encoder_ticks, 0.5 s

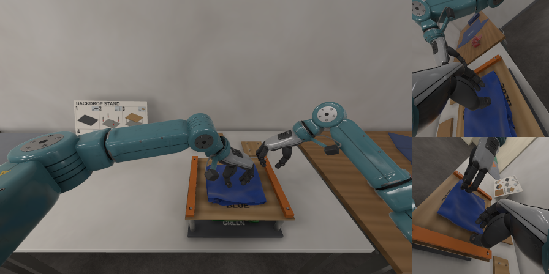R joints 60 38 -34 84 83 -89 -44, 532 -227 219, 1 0 -100, 28 96 0, 29, tips 15 25 124, 21 68 125, 4 69 125. L joints 89 12 -86 91 80 -56 6, 454 -94 220, 1 0 -100, -28 96 0, 28, tips 16 -26 125, 21 -69 125, 4 -69 125. Torso joints 338. Base. Head 0 36. Camera 145 0 611, 81 0 -58, 0 -100 0
2729,2482,1666,3007,2991,1034,1547,29,15,25,124,21,68,125,4,69,125,3062,2188,1071,3088,2954,1410,2111,28,16,-26,125,21,-69,125,4,-69,125,338,0,0,2048,2047,2452

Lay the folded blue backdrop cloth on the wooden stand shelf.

2620,2614,1740,3242,2947,1096,1837,29,15,25,124,21,69,125,4,69,125,3071,2469,1096,3357,2858,1353,2351,28,15,-26,125,21,-69,125,4,-69,125,338,0,0,2048,2048,2452
